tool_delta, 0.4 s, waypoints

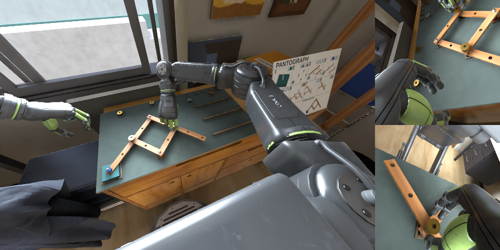R -59 437 358, 0 100 -1, 6 -1 -100, 33, tips 15 23 124, 24 71 126, 6 71 125, -10 41 66, -21 39 60. L -395 365 268, 0 100 0, -75 1 -66, 36, tips 14 -22 124, 23 -73 126, 6 -72 125, -10 -40 66, -21 -39 60. Base. Head -21 51. Camera 498, 0 78 63, 100 0 0

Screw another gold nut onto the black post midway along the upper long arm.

R501500501501500501491t500504500i500494500m500495500r500500499l500500500 L500499500500500500500t500500500i500500500m500500500r500500500l500500500 B500500500 E501500
